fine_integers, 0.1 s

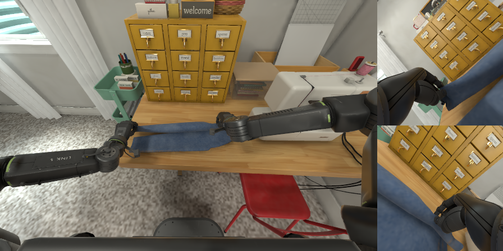R 525 -144 821, 26 0 -97, 97 0 26, 0, tips 16 40 101, 21 50 105, 4 47 105, -10 44 103, -24 45 92. L 510 253 817, 65 0 -76, -76 1 -65, 0, tips 18 -42 101, 19 -53 107, 3 -41 103, -10 -40 102, -23 -41 92. Base. Camera 132 1 1267, 66 0 -75, 0 -100 0
52530,-14444,82123,20833,20777,2782,0,1568,3989,10100,2073,5044,10540,389,4735,10460,-1045,4379,10255,-2364,4512,9184,50962,25294,81686,-18014,18075,-6671,0,1798,-4211,10124,1877,-5341,10730,349,-4061,10304,-1009,-3982,10203,-2315,-4119,9167,0,0,0

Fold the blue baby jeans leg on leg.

51628,-14503,81151,20836,20791,2778,0,1606,5845,9071,1708,3356,9816,412,4041,10111,-1042,4376,10239,-2359,4508,9185,50188,25335,80092,-17928,17985,-6773,0,1682,-6147,8934,1582,-2875,9711,395,-3812,10142,-1009,-3977,10204,-2307,-4117,9167,-15,-10,-1
